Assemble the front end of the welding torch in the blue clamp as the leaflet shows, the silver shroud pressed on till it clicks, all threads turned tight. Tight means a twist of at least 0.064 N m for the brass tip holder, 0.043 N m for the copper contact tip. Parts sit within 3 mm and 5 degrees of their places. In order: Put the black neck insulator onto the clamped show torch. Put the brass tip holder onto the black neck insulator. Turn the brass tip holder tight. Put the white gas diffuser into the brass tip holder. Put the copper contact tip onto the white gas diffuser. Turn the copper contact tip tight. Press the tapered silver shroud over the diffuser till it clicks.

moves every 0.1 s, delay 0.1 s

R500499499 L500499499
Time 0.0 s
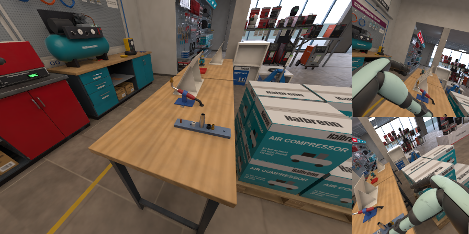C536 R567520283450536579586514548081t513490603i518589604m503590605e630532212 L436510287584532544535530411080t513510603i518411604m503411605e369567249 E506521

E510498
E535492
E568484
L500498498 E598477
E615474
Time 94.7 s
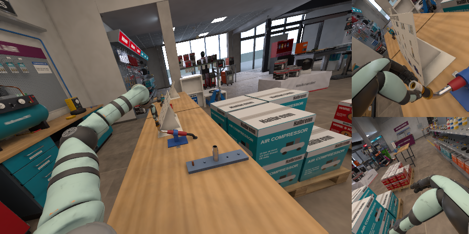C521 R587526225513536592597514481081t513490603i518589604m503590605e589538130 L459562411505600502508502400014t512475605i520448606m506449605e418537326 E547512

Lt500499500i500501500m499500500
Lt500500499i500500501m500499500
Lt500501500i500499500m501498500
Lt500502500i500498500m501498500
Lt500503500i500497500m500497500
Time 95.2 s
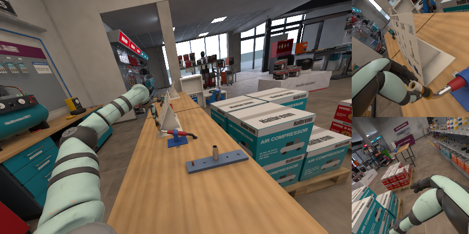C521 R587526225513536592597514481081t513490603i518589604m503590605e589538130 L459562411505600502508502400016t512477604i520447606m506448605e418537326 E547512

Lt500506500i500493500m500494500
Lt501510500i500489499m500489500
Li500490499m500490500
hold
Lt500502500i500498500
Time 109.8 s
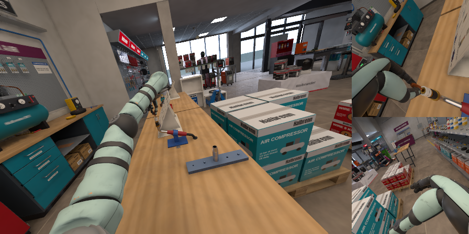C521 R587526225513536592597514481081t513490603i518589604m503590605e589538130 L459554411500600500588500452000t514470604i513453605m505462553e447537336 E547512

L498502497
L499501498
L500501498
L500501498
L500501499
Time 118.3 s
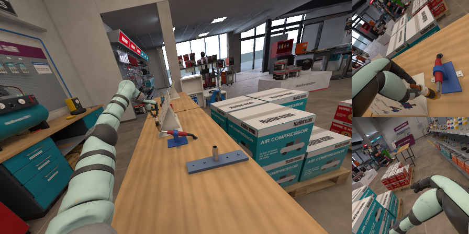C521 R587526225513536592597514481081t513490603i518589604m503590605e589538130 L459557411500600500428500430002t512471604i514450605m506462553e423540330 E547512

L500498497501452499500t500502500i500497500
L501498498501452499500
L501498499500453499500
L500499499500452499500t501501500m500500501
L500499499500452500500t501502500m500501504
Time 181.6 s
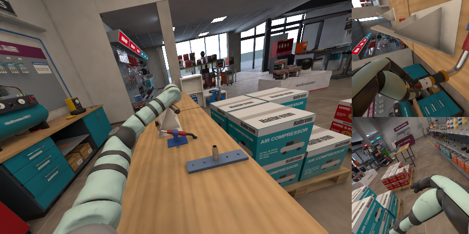C521 R587526225513536592597514481081t513490603i518589604m503590605e589538130 L459557411422562501498499400001t513471605i513451606m506463562e442548338 E547512

L499498496501516500500t501489496i502513495m500500499
L499498496500519500500t502480491i504523490m500500497
L498498496500519500500t503474487i505529485
L499498496500519500500t503475488m500500497
L500498496500518500500m500500497
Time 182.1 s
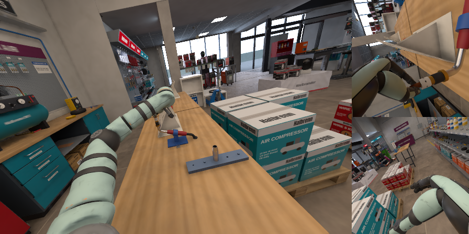C521 R587525225513536592597514481081t513490603i518589604m503590605e589538130 L459557410426562527466500406000t514468604i514452606m506463559e426545333 E547512

L500498497500511499500t502477489
Lm500500497
hold
L501498498499500500500
Lt501477489m500500498
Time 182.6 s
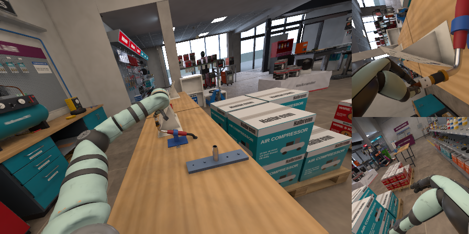C521 R587526225513536592597514481081t513490603i518589604m503590605e589538130 L459557410429562533457500410000t514468604i514452606m506463555e422543330 E547512

hold
L501498498500501500500i506531483m500499498
L500498498500505500500t501476488i506531482
L500498497500510500500
L500498496500512500500
L500498496500512499500
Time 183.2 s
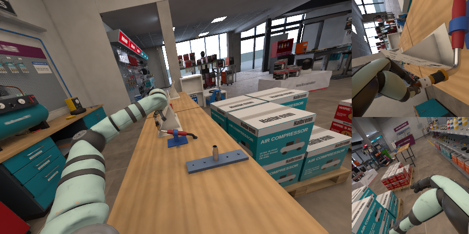C521 R587526225513536592597514481081t513490603i518589604m503590605e589538130 L459557410433562541448500415000t514467603i513452606m506462553e418540327 E547512

L501497497500508499500
L502497497
hold
hold
L501498496500508500500t501471484i508536476
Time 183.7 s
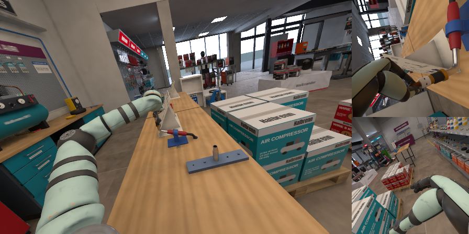C522 R587526225513536592597514481081t513490603i518589604m503590605e589538130 L459557410438562548439500421000t514467603i513452606m506462553e416539325 E547512

L500498495500516500500t501470483i508537475
L499497495500519500500t502470483
L499497496500519499500
L501497495500512499500
hold
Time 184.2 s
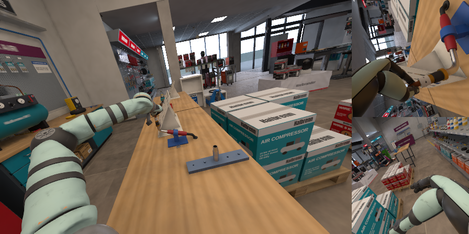C522 R587525225513536592597514481081t513490603i518589604m503590605e590538129 L459558410453562563420500440000t511466603i514454605m506462553e409531316 E547512

hold
hold
Lt504477489i506528484
Lt501492497i502510496
Lt500501500i500499500
Lt500501500
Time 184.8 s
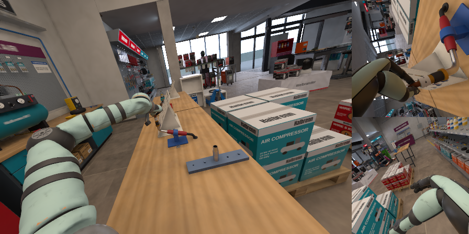C522 R587525224513536592597514481081t513490603i518589604m503590605e590538130 L459557410454562563419500441000t511468604i513451606m506462553e409531316 E547512

Lt500501499i500500499
Lt500501499i500501499
Lt501504500i500497499m500500501
Lt502512501i500490499m500499503
Lt502518501i500482499m500501504
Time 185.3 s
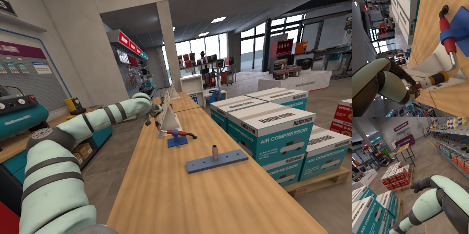C521 R587526225513536592597514481081t513490603i518589604m503590605e589538130 L459557410454562563419500441007t512474604i513447605m506462554e408531317 E547512

Lt501514501i500486500m500502506
Lm500502506
Li500499500
Lm500500503
hold
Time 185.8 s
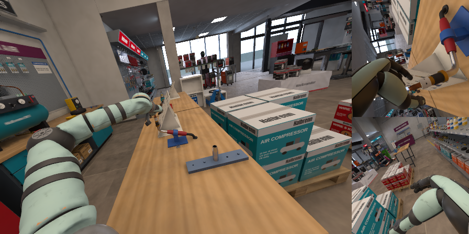C521 R587526225513536592597514481081t513490603i518589604m503590605e589538130 L459557410454562563420500441026t512488605i513433605m506464562e408531317 E547512

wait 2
L499496499
L499487499
L500478498499500499500
L502477496498499494500
L505479495496498488500
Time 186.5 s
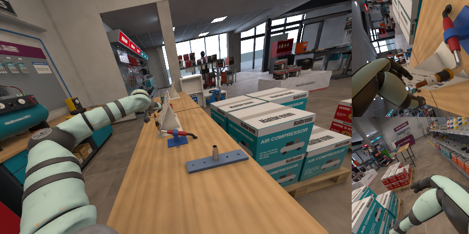C521 R587526225513536592597514481081t513490603i518589604m503590605e589538130 L459551409455564562420501440026t512488605i513433605m506464562e409531317 E547512

L507483493494499485500
L508489492493500484500
L508492492493500484500
L509494491492500484500
L511495490491500484500
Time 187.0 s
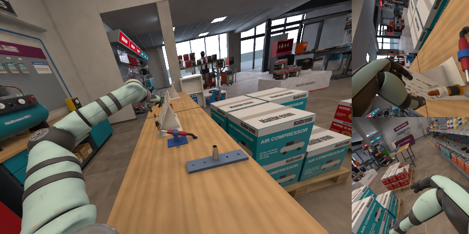C521 R587526225513536592597514481081t513490603i518589604m503590605e589538130 L465546405477583551424517438026t512488605i513433605m506464562e409531317 E547512

L512495489492499484500
L514496487492499484500
L517498485492500484500
L523500480492499486500
L530501475493497488500
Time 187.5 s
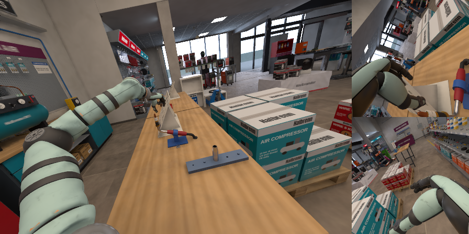C521 R587526225513536592597514481081t513490603i518589604m503590605e589538130 L474545398501592538431528433026t512488605i513433605m506464562e408530315 E547512

L535502472496496490500
L538504470497495493500
L538507470497495495500
L538508470498495495500
L538510470498495494500
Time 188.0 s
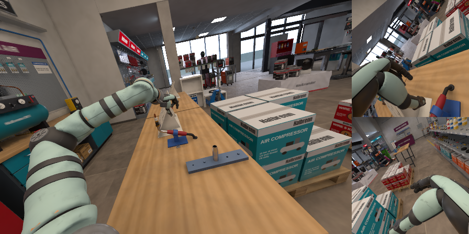C521 R587526225513536592597514481081t513490603i518589604m503590605e589538130 L496549381511594532443532425026t512488605i513433605m506464562e411533320 E547512

L537511471497495494500e520516521
L536514471495495496500e527516523
L536516472493495498500e533517524
L535519475489494501500
L532522477486494504500
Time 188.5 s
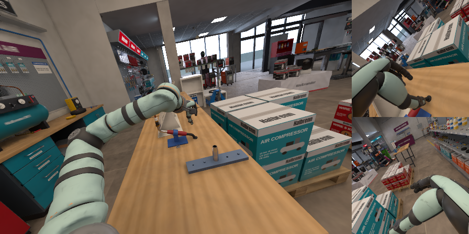C521 R587525225513536592597514481081t513490603i518589604m503590605e589537130 L514557367514596524452528417026t512488605i513433605m506464562e427542332 E547512

L528526480485494506500
L522528483486493507500
L515530488490493506500
L509530493494494504500
L503524497497497502500
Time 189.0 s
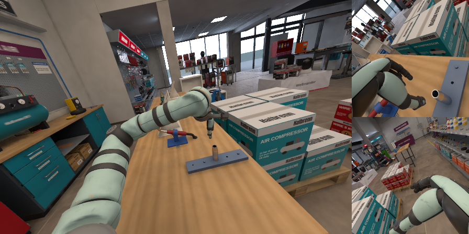C521 R587525225513536592597514481081t513490603i518589604m503590605e589537130 L526573357501600502462502408026t512488605i513433605m506464562e444547338 E547512

L500516499499499501500
L499507499
L499501499
hold
hold
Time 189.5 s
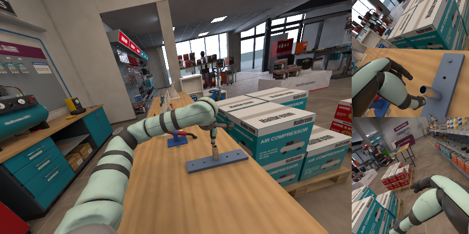C521 R587525225513536592597514481081t513490603i518589604m503590605e589538130 L527579357500600500463500407026t512488605i513433605m506464562e444549338 E547512

hold
hold
L499499500
L499499501
L499498500
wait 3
Lt500503501i500496501m499500504
Lt500509501i502490501m499496519
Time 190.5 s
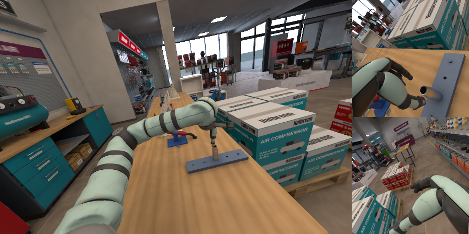C521 R587525225513536592597514481081t513490603i518589604m503590605e589538130 L527579357500600500463500407026t512488605i513433605m506464562e444549338 E547512

Lt500517500i504482500m499476537
Lt500519498i505483499m499456537
Li505489498m500456522
Li504495499m502468506
Lm502484500
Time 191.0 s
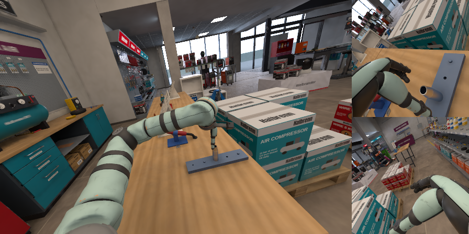C521 R587525225513536592597514481081t513490603i518589604m503590605e589538130 L527579357500600500463500407080t512509604i519414605m504418606e444549338 E547512

Li501497499
L499499499t500498501i500502501m500503500
L499503499t500492501i500508501m500511500
L499508499t500489501i500512500m500512500
L499512499t500489501i500510500m500511500
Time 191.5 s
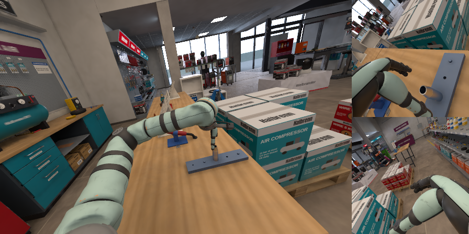C521 R587525225513536592597514481081t513490603i518589604m503590605e589538130 L527581357500600500463500407075t512506604i520418606m505419605e444550338 E547512

L499515499t500491500i500509499m500512500
L499515500i500509500m500507500
L499513500t500497498i500504500m500505500
L499509499t500493499i500504500m500503500
L499505499t501493500i500505500m500506499
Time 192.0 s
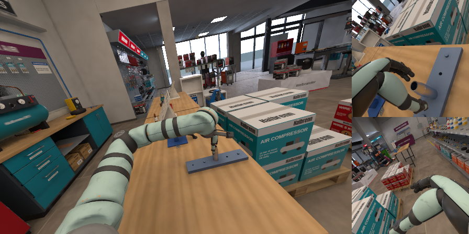C521 R587525225513536592597514481081t513490603i518589604m503590605e589538130 L527589357500600500463500407050t512494604i520431605m505431606e443553339 E547512

L499502499t500499500i500502500m500502500
Lt500498500i500501500m500501500
Li500499500m500499500
Lm500499500
Lt500498500i500503500m500503500
L500498499t500492500i500509500m500509500
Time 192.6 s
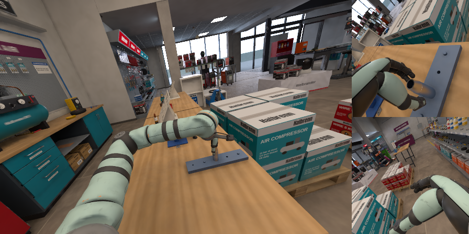C521 R587525225513536592597514481081t513490603i518589604m503590605e589538130 L527590357500600500463500407042t513489604i520434605m505434605e443554339 E547512

Lt500488500i500512500m500512500
Lt500488500i500506500m500505500
Lt500496500i500506500m500505500
Lt500497500i500503500
Lt500498499i500503499m500502499
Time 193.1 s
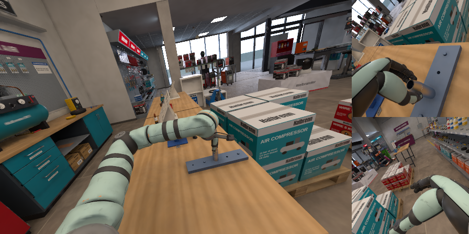C521 R587525225513536592597514481081t513490603i518589604m503590605e589538130 L527590357500600500463500407020t513478605i520444606m505445605e443554339 E547512

Lt501491497i499504498m500503498
Lt502485495i499507497m500506497
Lt502485496
Lt501486496i499508498m500506498
hold
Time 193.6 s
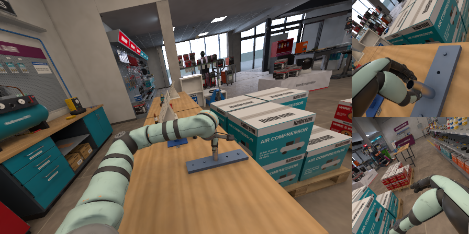C521 R587525225513536592597514481081t513490603i518589604m503590605e589538130 L527590357500600500463500407017t513476604i520445605m506446605e443554339 E547512

Lt501491498i499506499m499504499
hold
hold
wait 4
L500497499
L500494499
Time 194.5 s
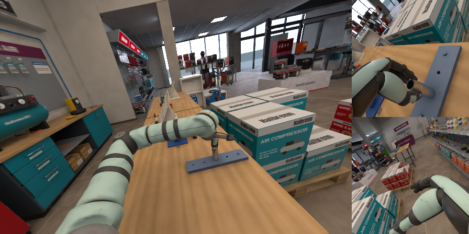C521 R587525225513536592597514481081t513490603i518589604m503590605e589538130 L527590357500600500463500407017t513476604i520445605m505446605e443554339 E547512

L499489499
L499485499
L499480500
L499477500t501489497i498507498
L499482499t501488496i498508497m501505498
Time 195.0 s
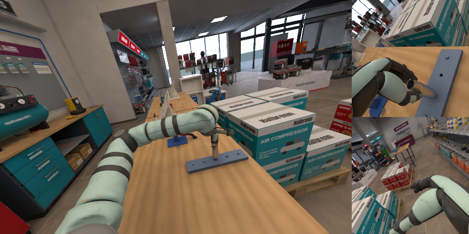C521 R587525225513536592597514481081t513490603i518589604m503590605e589537130 L527583357500600500463500407017t513476604i520445605m505446605e444550338 E547512

L499487499t501486496i498509497m500506498
hold
hold
hold
L498486500501499499500
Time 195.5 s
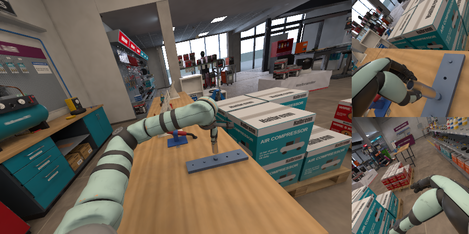C521 R587525225513536592597514481081t513490603i518589604m503590605e589538130 L527579357500600500463500407017t512476604i520445605m505446605e444549338 E547512

L497473501502497498500
L492463503504496496500
L486457506508495494500
L480456511511495493500
L474458515513495492500
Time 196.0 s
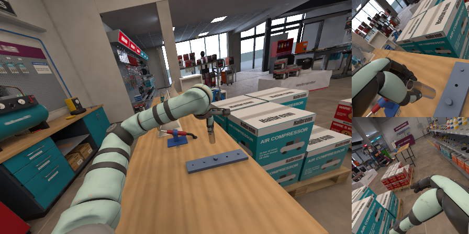C521 R587525225513536592597514481081t513490603i518589604m503590605e589538130 L523562360507599509470511405017t512476604i520445605m505447605e439542336 E547512

L470462519513495493500
L467466522511495494500
L466470523508495497500
L464472525505494500500
L463475526502494501500
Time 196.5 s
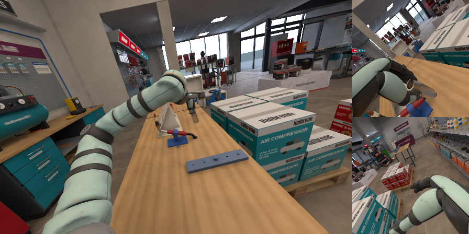C521 R587525225513536592597514481081t513490603i518589604m503590605e589538130 L506543373515594529481532407017t512476604i520446605m505447605e425537330 E547512

L463478527501495501500
L462480527502495502500
L461481528502494502500
L460483528502494502500
L460485528501494502500
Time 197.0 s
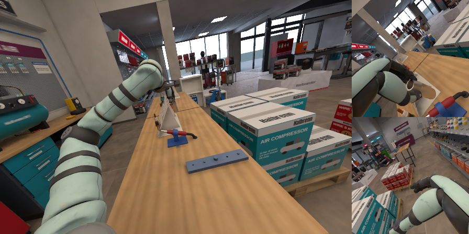C521 R587525225513536592597514481081t513490603i518589604m503590605e589538130 L486533389509594533490533406017t512476604i520446605m505447605e418535326 E547512

L460487529497494502500
L461490530493494502500
L465493528488494502500
L471497524485494502500
L477503519484493502500
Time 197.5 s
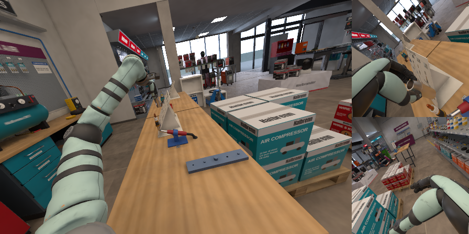C522 R587525225513536592597514481081t513490603i518589604m503590605e589538130 L463528407503599516500516401017t512476604i520445605m505447605e427535330 E547512

L483510514484493502500
L491520507490495502500
L497528501497497501500
L498524499
L499516498500500500500
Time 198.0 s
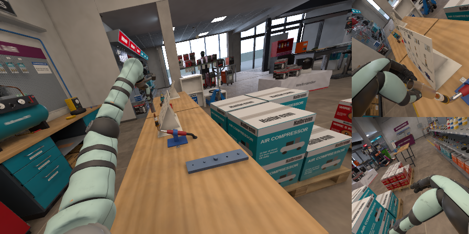C522 R587525225513536592597514481081t513490603i518589604m503590605e589538130 L458540411500600500508500400017t512476604i520445605m505447605e430537332 E547512

L501507498
hold
hold
hold
hold
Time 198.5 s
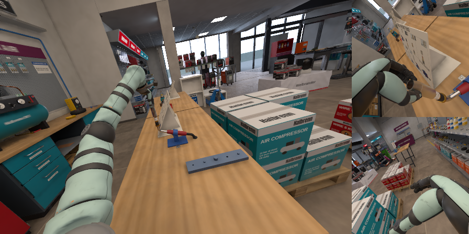C522 R587525225513536592597514481081t513490603i518589604m503590605e589538130 L458542411500600500508500400017t512476604i520445605m505447605e429538332 E547512

hold
L500498498
L500498497
hold
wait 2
L501499498501500501500
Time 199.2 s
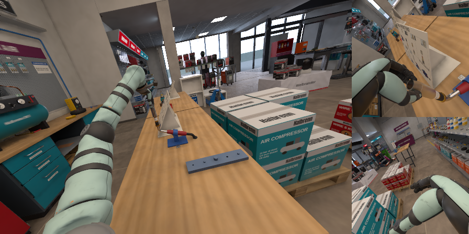C522 R587525225513536592597514481081t513490603i518589604m503590605e589538130 L458542410500600500508500400017t512476604i520445605m505447605e429538332 E547512

L502501498501500502500
L501501498
L499501499500500501500
L499501499
L500501498
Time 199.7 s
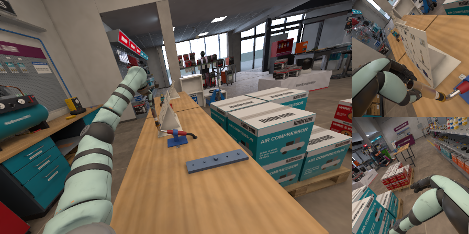C522 R587525225513536592597514481081t513490603i518589604m503590605e589538130 L458544410498600501507501400017t512476604i520445605m505447605e428538332 E547512

L500503498
L499506498
L499508498
L500509498
L500508499
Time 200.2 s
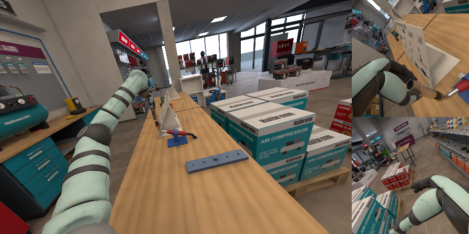C522 R587525225513536592597514481081t513490603i518589604m503590605e589538130 L459549410498600501508501400017t512476604i520445605m505447605e425539331 E547512

L500506499
L500504498
L499503498
L499505498
L500509499
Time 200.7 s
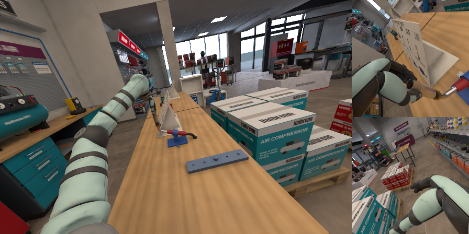C521 R587525225513536592597514481081t513490603i518589604m503590605e589538130 L458552410498600501508501400017t512476604i520445605m505446605e423540330 E547512

L500511500
L499506499
L499502498
hold
hold
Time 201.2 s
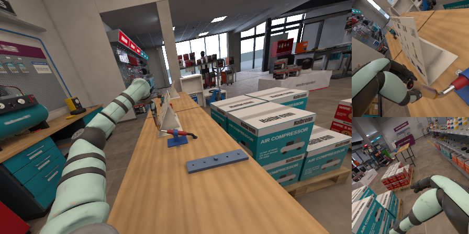C522 R587525225513536592597514481081t513490603i518589604m503590605e589538130 L458556410498600501508501400017t512476604i520445605m505446605e421540329 E547512

hold
Lt501483494i499511497m501507497
Lt503472488i498516494m500513494
Lt504468485i498518493m500515493
L500499498t505467483i497519492m499517492
